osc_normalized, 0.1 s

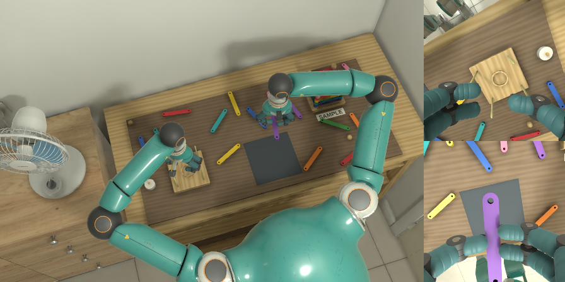R 443 -172 219, 0 1 -100, -35 -94 -1, 10, tips 0 -15 130, 12 12 131, -12 12 130. L 445 167 218, 0 0 -100, 64 77 0, 27, tips 0 23 129, 12 -22 130, -12 -22 130. Base. Camera -128 235 1585, 40 -13 -91, -44 -90 -7

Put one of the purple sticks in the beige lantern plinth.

[0.000, 0.000, 0.000, 0.000, 0.000, 0.000, 1.00, 0.000, 0.000, 0.000, 0.000, 0.000, 0.000, 0.000, 0.000, 0.000, 0.000, 0.000, 0.000, 0.000, 0.000, 0.000, 0.56, 0.000, 0.000, 0.000, 0.000, 0.000, 0.000, 0.000, 0.000, 0.000, 0.011, 0.069, 0.004]
